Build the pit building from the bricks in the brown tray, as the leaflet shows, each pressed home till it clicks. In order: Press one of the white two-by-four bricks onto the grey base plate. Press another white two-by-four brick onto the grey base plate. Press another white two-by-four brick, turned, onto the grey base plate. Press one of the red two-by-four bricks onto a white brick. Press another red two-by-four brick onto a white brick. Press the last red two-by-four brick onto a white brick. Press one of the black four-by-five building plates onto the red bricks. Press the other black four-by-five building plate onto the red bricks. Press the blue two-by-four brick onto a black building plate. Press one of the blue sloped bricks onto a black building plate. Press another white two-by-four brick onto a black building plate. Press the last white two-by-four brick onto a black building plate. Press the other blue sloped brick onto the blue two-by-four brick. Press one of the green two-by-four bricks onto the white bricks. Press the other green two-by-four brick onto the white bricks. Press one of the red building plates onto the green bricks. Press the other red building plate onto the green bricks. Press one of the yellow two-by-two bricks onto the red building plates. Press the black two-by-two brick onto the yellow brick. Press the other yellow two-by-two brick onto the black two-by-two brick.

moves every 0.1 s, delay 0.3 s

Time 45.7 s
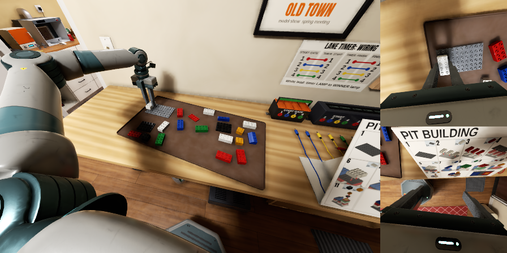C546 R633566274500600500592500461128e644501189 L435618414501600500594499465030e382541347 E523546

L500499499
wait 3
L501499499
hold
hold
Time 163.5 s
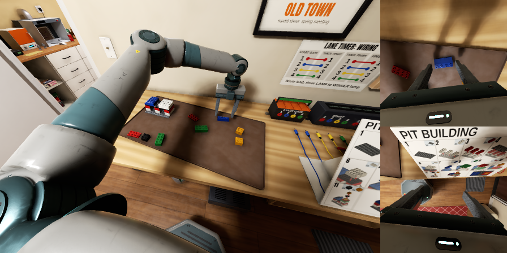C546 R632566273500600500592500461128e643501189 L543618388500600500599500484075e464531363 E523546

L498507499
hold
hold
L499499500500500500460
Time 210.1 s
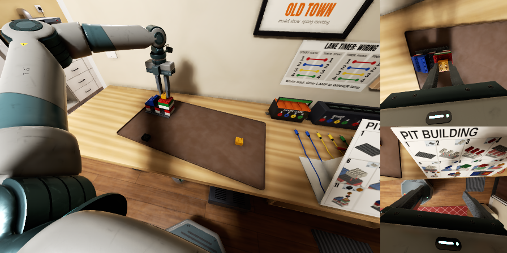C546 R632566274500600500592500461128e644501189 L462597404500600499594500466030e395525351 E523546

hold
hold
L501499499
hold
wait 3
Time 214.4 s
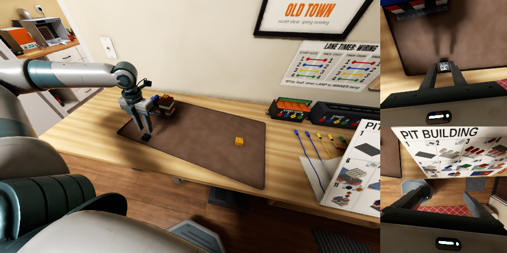C545 R633566274500600500592500461128e644501190 L443616354500600500594500465040e362540329 E523546

hold
hold
L500501499500500500503
L500503499
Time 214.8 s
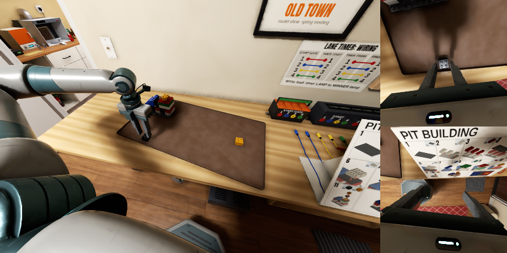C546 R633566274500600500592500461128e644501190 L442618353500600500594500465040e361541328 E523546

L500508499
L500511499
L500513500
L500511500
L499507499
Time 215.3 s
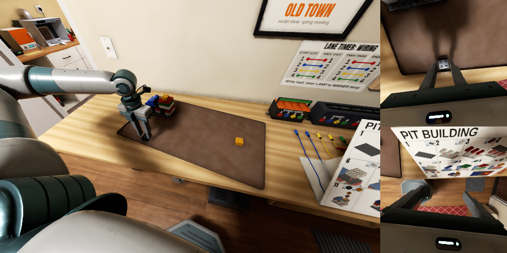C546 R633566274500600500592500461128e644501190 L442620353500600500594500465043e361542328 E523546

hold
hold
L500500499500500500460
L500499499500500500460
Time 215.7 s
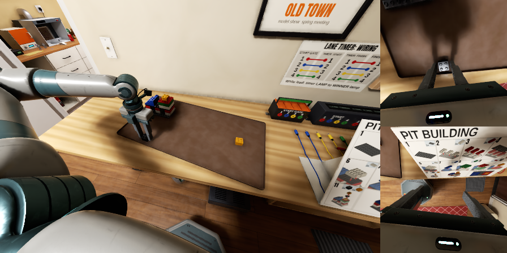C546 R633566274500600500592500461128e644501189 L442623353500600500594500465043e362543329 E523546

L500499499500500500462
hold
hold
hold
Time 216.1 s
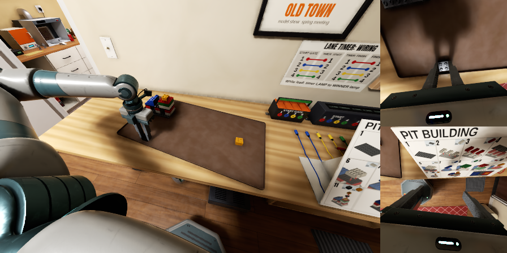C546 R633566274500600500592500461128e644501189 L442623353500600500594500465030e362543329 E523546

L501487503
L503474509
L509462523e512481510
L514456536e521473517
L519456547e527470522
L521457553500499500500e533470525
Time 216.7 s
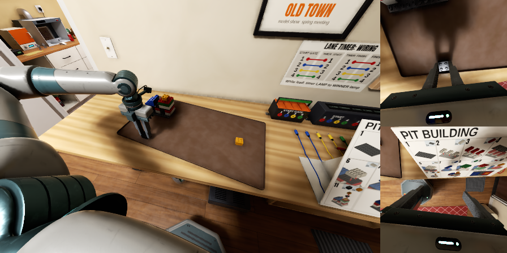C545 R633566274500600500592500461128e644501190 L443617356500600500594500465030e363540329 E523546

L523460556e535472525
L523462557e538473525
L523465558
L524468559
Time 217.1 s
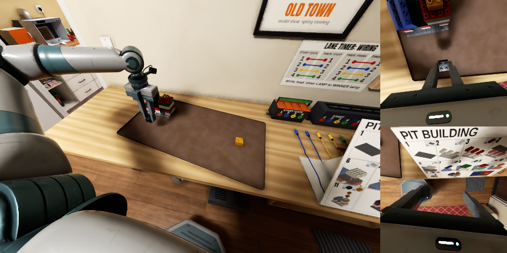C546 R633566274500600500592500461128e644501189 L450603372500600499594500466030e373530337 E523546

L523474558502499500500
L521482553
L516494541e534494518
L511503528
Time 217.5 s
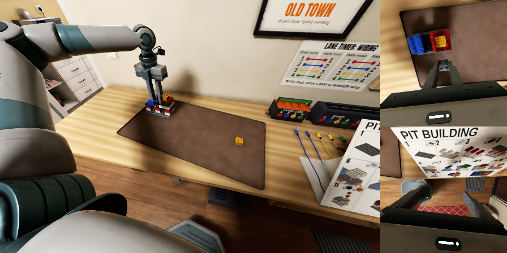C546 R633566274500600500592500461128e644501189 L457592392500600499594499466030e386523346 E523546

L505506515
hold
hold
hold
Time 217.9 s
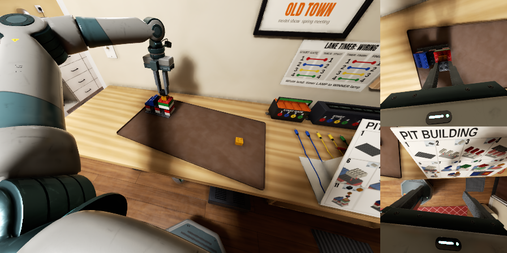C546 R632566273500600500592500461128e644501189 L462591403500600500594500467030e394522350 E523546

L499500499
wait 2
L499501499
L499503499
L499504499
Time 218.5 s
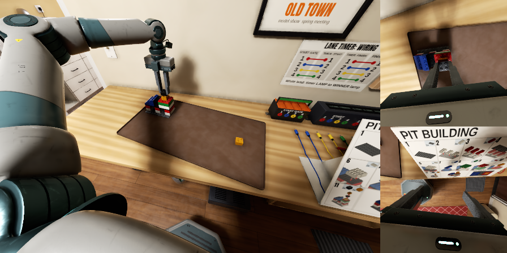C546 R632566273500600500592500461128e644501189 L462592404500600500594500467030e395522350 E523546

L499505499
L499506499
L500507499
L499508499
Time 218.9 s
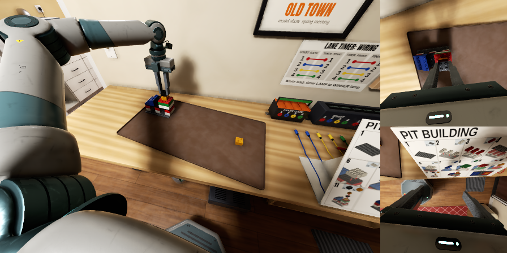C546 R632566273500600500592500461128e644501189 L462593404500600500594500467030e395523351 E523546

L499510499
L499510499
hold
hold
